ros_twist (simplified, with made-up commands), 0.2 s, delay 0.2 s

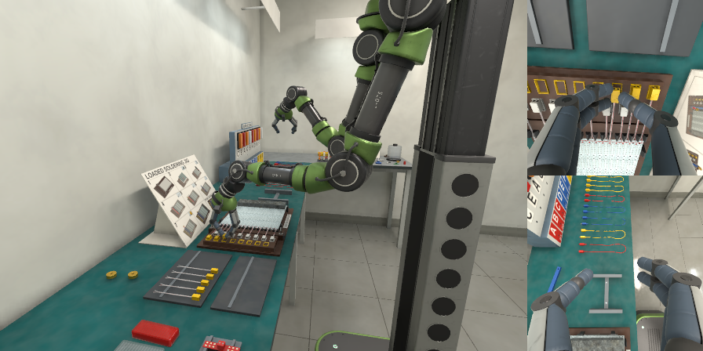R 446 -562 370, -1 -63 -78, -100 -7 7, 62, tips 0 -40 146, 12 39 146, -12 39 147. L 572 63 57, 0 0 -100, 100 -4 0, 7, tips 0 13 144, 12 -11 146, -12 -12 146. Base. Camera 258 905 481, 20 -95 -24, -98 -20 0

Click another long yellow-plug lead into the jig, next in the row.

right_twist: {linear: {x: 0.000, y: 0.000, z: 0.000}, angular: {x: 0.00, y: 0.00, z: 0.00}}
right_gripper: {position: 0.062}
right_thumb: {thumb_x: 0.000, thumb_y: 0.000, thumb_z: 0.000}
right_index: {index_x: 0.000, index_y: 0.000, index_z: 0.000}
right_middle: {middle_x: 0.000, middle_y: 0.000, middle_z: 0.000}
left_twist: {linear: {x: 0.003, y: -0.001, z: -0.012}, angular: {x: 0.00, y: 0.00, z: 0.07}}
left_gripper: {position: 0.000}
left_thumb: {thumb_x: 0.000, thumb_y: 0.000, thumb_z: 0.000}
left_index: {index_x: 0.000, index_y: 0.000, index_z: 0.000}
left_middle: {middle_x: 0.000, middle_y: 0.005, middle_z: -0.003}
cmd_vel: {linear: {x: 0.000, y: 0.000}, angular: {z: 0.00}}
